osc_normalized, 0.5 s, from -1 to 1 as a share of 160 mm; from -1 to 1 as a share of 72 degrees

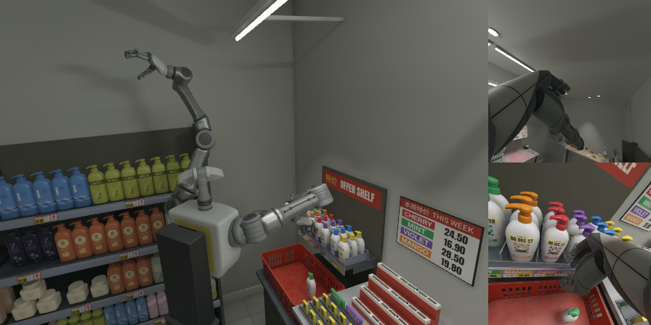R 668 -277 998, 24 -2 -97, 39 -92 12, 35, tips 14 25 134, 26 76 136, 7 77 135, -11 43 71. L 61 357 2043, -63 76 -17, 57 29 -77, 104, tips 9 10 133, 25 -112 135, 6 -113 135, -11 -113 131. Base. Camera -729 -760 1855, 81 54 -25, 54 -84 -7

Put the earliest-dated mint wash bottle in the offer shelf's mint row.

[-0.435, -0.202, -0.704, 0.015, 0.002, -0.049, 0.32, 0.000, 0.000, 0.000, 0.000, 0.000, 0.000, 0.000, 0.000, 0.000, 0.000, 0.000, 0.000, -0.002, -0.002, 0.000, 0.000, 0.000, 0.000, -1.00, 0.000, 0.000, 0.000, 0.000, 0.000, 0.000, 0.000, 0.000, 0.000, 0.000, 0.000, 0.000, 0.000, 0.000, 0.000]
